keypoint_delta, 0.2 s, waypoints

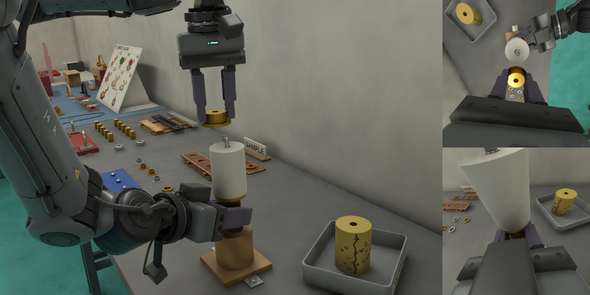R -3 319 600, 65 34 68, 72 0 -69, 34. L -21 159 638, 0 100 0, -98 0 -18, 34. Base. Camera 417, -2 33 95, 100 7 0

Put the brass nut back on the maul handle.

R500500500508500492491500508 L504500489509500502490500499
